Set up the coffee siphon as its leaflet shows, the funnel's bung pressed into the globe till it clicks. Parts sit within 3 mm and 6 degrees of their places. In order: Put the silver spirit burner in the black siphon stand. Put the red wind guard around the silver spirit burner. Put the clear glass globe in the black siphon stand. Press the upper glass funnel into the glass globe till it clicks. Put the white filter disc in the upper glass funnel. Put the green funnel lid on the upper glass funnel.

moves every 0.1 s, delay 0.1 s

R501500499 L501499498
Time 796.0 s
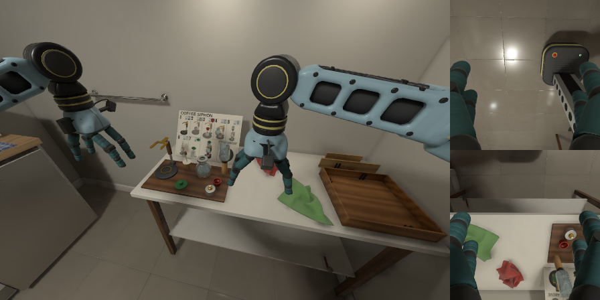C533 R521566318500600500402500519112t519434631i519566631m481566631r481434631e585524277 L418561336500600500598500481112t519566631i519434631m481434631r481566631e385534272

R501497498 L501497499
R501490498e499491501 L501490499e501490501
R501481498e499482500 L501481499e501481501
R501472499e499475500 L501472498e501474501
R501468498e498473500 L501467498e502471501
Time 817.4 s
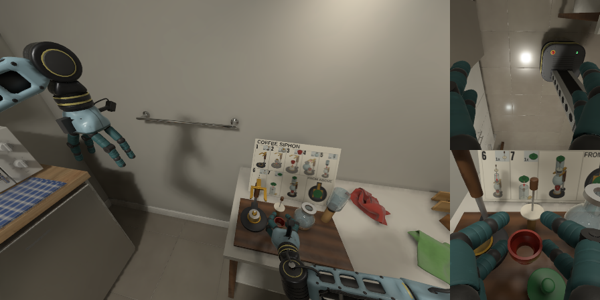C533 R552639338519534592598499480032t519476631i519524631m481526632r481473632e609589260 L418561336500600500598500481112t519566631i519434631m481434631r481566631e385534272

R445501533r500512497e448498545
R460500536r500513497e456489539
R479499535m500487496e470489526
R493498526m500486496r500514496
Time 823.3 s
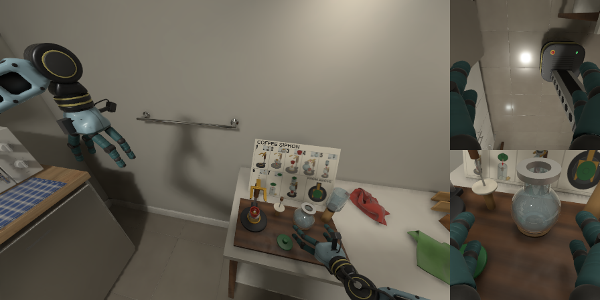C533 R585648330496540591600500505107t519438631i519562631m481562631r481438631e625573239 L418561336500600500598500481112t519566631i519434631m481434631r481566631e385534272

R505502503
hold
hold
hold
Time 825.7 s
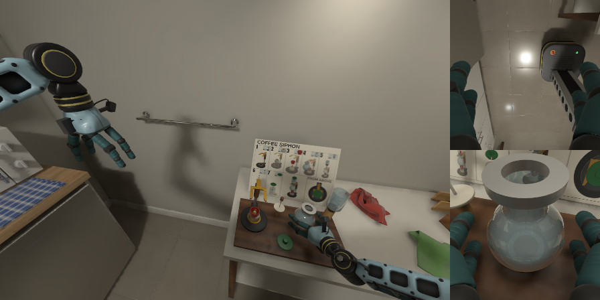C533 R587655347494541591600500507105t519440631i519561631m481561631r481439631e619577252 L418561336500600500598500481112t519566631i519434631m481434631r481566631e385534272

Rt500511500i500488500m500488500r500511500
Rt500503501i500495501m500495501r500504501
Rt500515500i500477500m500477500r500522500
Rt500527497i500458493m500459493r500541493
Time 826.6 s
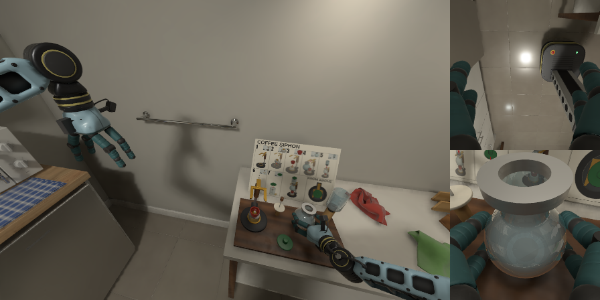C533 R587656348494541591600500507072t519456631i519544632m481544632r481456632e618578253 L418561336500600500598500481112t519566631i519434631m481434631r481566631e385534272

Rt499524497i500460491m500462492r500538492
Rt499522498i500464493m500465494r500535494
Rt500521498i500466494m500467495r500533495
Rt500520498i500467494m500468495r500532495
hold
R500499498m500469495r500531495
R500495498i500468495
R499486498500501500500t499519499
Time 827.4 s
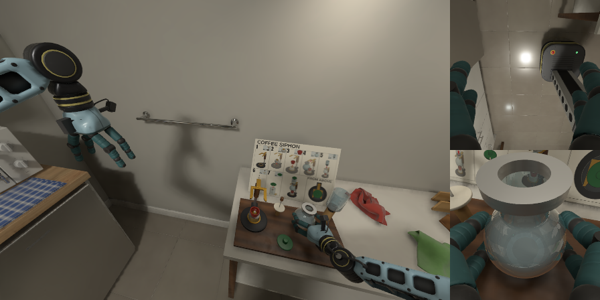C533 R588655348494541591600500506073t519456631i519544632m481544632r481455632e619577253 L418561336500600500598500481112t519566631i519434631m481434631r481566631e385534272

R491478495500502500500m500470496
R476473488500504500500
R461472481500505500500
R451475476500506500500t500521498i500467494m500468495r500532495
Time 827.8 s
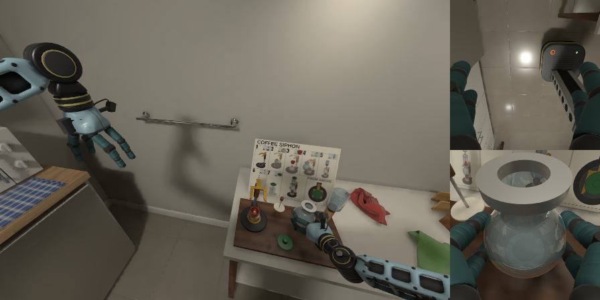C533 R583648346497541591600500503073t519456631i519544632m481544632r481455632e620574252 L418561336500600500598500481112t519566631i519434631m481434631r481566631e385534272

R445478475500507499500
R442482475500507499500
R440484476500507500500e479511530
R439486476500507500500
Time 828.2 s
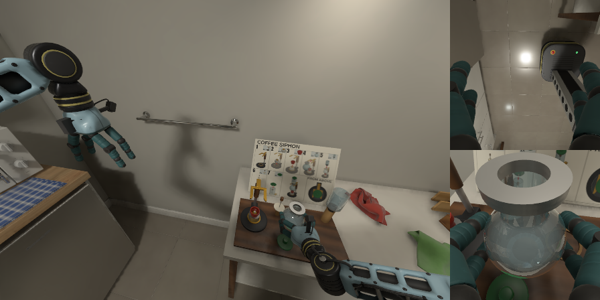C533 R566641338504541591600500496073t519456631i519544631m481544632r481455632e618574255 L418561336500600500598500481112t519566631i519434631m481434631r481566631e385534272

R437486478501507500500
R436486481501507500500t500520498i500468495m500469495r500531495
R437487487500507500500
R440488497500507500500
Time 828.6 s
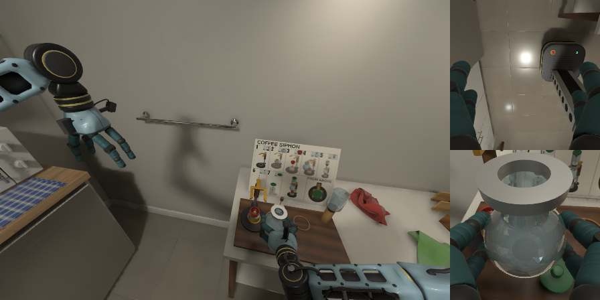C533 R545637332512541591599500487073t519456631i519544631m481544632r481455632e608580266 L418562336500600500598500481112t519566631i519434631m481434631r481566631e385534272

R453491508500506500500t499519499i500469496m500470496r500530496e454513530
R470494517e465499525
R487496518501502501500i500470496m500471496e479491518
R496497512
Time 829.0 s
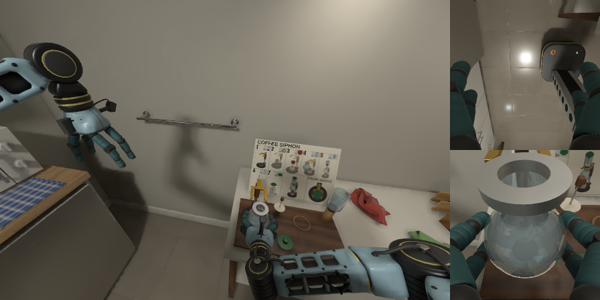C533 R531634335518541590598499481073t519455631i519544632m481544632r481455632e594585277 L418562336500600500598500481112t519566631i519434631m481434631r481566631e386534272

R500498505t500520499i500469495m500470496r500531496
R501498500500500500500 L501499498
R501499499
hold
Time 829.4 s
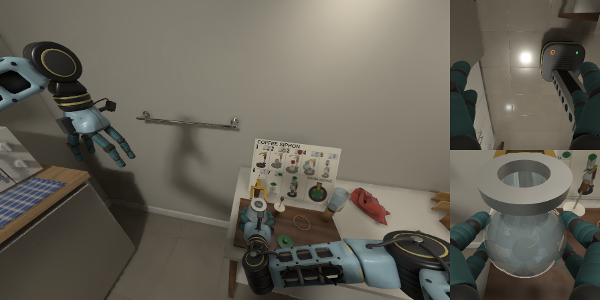C533 R530634337518541590598500480073t519456631i519544631m481544632r481455632e591583279 L418561336500600500598500481112t519566631i519434631m481434631r481566631e385534272

R501500500
R502500503499500501500
R503501506
R504501510
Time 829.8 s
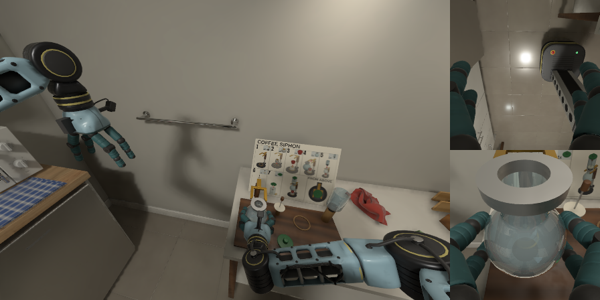C533 R531634338518541589598500480073t519456631i519544631m481544632r481455632e591583279 L418561336500600500598500481112t519566631i519434631m481434631r481566631e385534272

R504500514
R504499517
R504499519
R505499519
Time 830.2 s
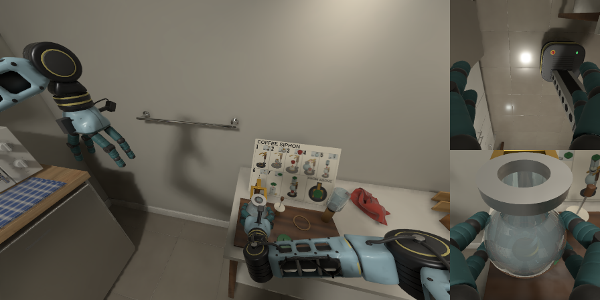C533 R532634343518542589598500480073t519456631i519544631m481544632r481455632e591582280 L418561336500600500598500481112t519566631i519434631m481434631r481566631e385534272

R505499519
R505499517
R504499514
R503499511
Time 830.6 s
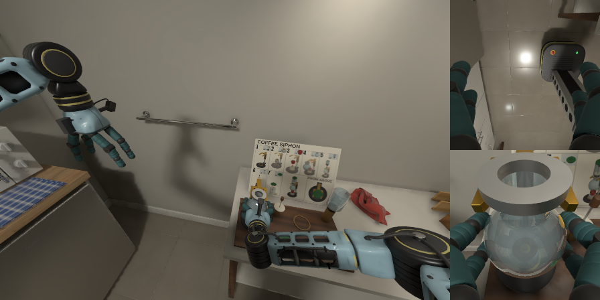C533 R533634349518542589598500480073t519456631i519544631m481544632r481455632e591581280 L418561336500600500598500481112t519566631i519434631m481434631r481566631e385534272

R503499508e497493504
R502500506e496491505
R502500503e496491505
R501501501e498494503
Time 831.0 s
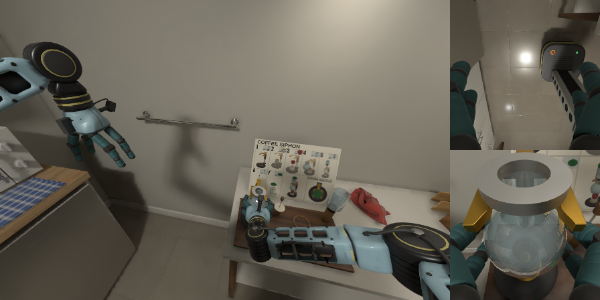C533 R534635353518541589598500480073t519456631i519544631m481544632r481455632e590579281 L418561336500600500598500481112t519566631i519434631m481434631r481566631e385534272

R501501500t499515500i501476498m501477498r501524498
R501501499t500505500i500492500m500492500r500508500
Rt500499500i500501500m500501500r500499500
Rt500497500i500503500m500503500r500497500
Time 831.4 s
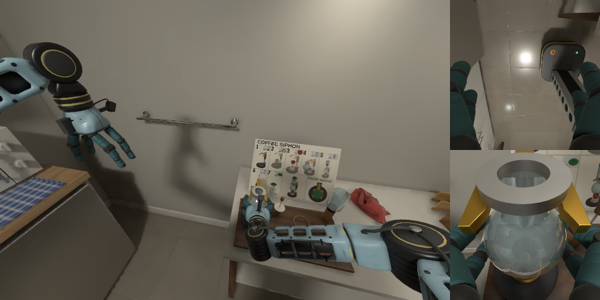C533 R534635353518542589598500480074t519455631i519545631m481545632r481454632e589578282 L418561336500600500598500481112t519566631i519434631m481434631r481566631e385534272

Rt500495500i500505500m500505500r500495500
Rt500486500i500514500m500515500r500486500
R501500499t500488500
Rt500493500i500509499m500508499r500492499
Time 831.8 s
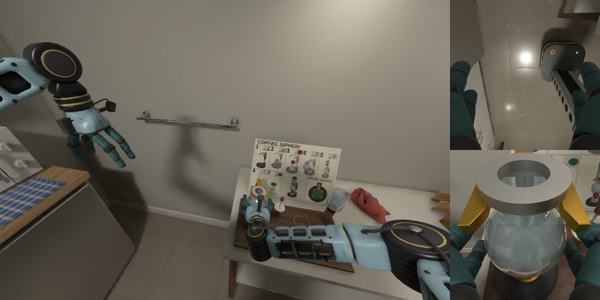C533 R534635353518542589598500480093t519445631i519554632m481554632r481445632e589578282 L418561336500600500598500481112t519566631i519434631m481434631r481566631e385534272

Ri500503499r500498499
hold
hold
R499499491
R497499481
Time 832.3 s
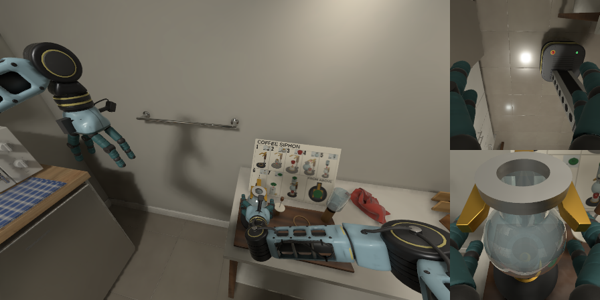C533 R534635353518542589598500480103t519441631i519559631m481559631r481441631e589578282 L418561336500600500598500481112t519566631i519434631m481434631r481566631e385534272

R494499466499501503500
R493498454498504507500t500506500i500493500m500494500r500506500
R497494449496509518500t500512500i500487500m500488500r500512500
R504488452495515528500t500512500i500488500m500488500r500512500
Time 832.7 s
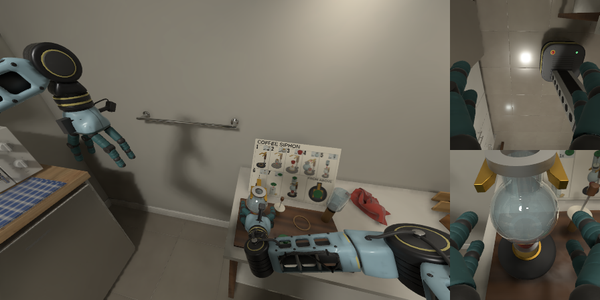C533 R532635342517544588598505478096t519444631i519556631m481556631r481444631e591579281 L418561336500600500598500481112t519566631i519434631m481434631r481566631e385534272

R516480463493520535500t500511500i500488500m500488500r500512500
R527473475493523537500t500504500m500493500
R535469488492525537500t500516499i500475498m500475498r500525498
R539469496492526536500t500505500i500492500m500492500r500508500
